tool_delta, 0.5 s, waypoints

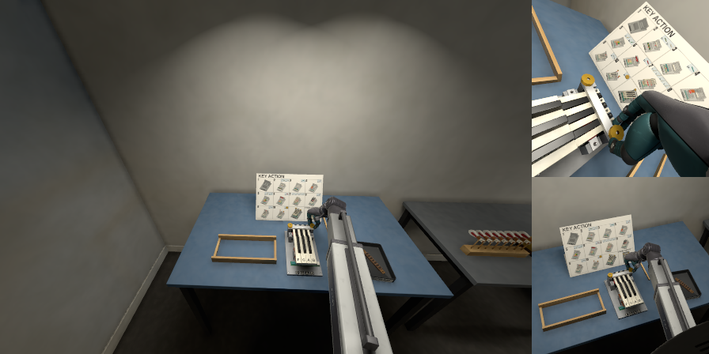R 255 757 662, 3 100 -9, -43 9 90, 19, tips 14 28 122, 24 62 123, 6 63 123, -8 29 64, -17 31 56. Base. Camera 872, 0 56 83, 100 0 0

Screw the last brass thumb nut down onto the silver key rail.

R498500500499510617485t503521492i498489497m499489496r500499500l500500501 B500500500
